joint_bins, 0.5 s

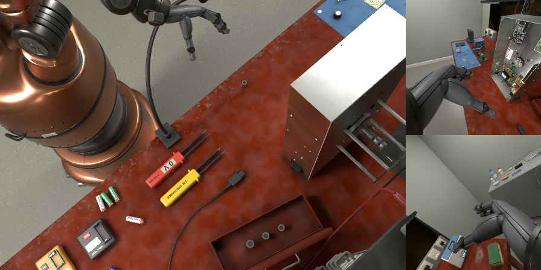R joints -8 34 -6 141 -6 -79 79, 504 -81 326, 68 73 0, 73 -68 -11, 81, tips 13 -10 103, 18 89 104, 3 90 105, -11 90 102. L joints 81 -25 -3 143 52 -12 14, 65 569 350, 50 46 -73, 75 -65 11, 81, tips 13 10 103, 18 -89 104, 3 -89 105, -11 -90 102. Torso joints 177. Camera 541 716 1102, -32 -17 -93, -9 98 -15

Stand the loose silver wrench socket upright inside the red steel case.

128 128 128 128 128 128 128 255 128 128 128 128 128 128 128 128 128 128 128 128 128 128 128 128 128 128 128 200 128 128 128 125 128 128 129 169 102 130 173 107 128
